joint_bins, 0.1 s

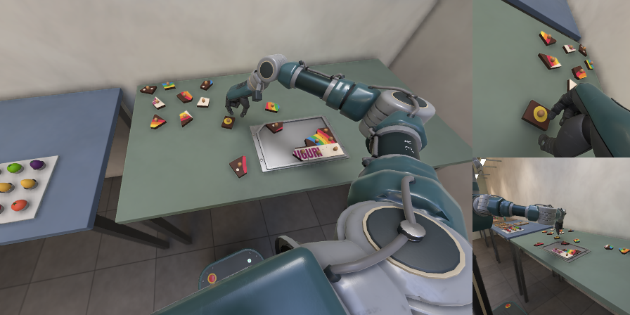R joints 64 57 -71 87 94 -53 -28, 592 -224 64, -1 1 -100, 64 76 0, 14, tips 15 26 124, 15 67 125, 6 43 74, -10 41 65, -22 39 60. Torso joints 715. Base. Head -22 58. Camera 117 -31 571, 49 -19 -85, -38 -93 0

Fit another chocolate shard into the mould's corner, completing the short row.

128 125 125 130 114 131 149 38 128 128 128 128 128 128 128 128 128 128 128 128 128 128 128 128 128 128 128 128 128
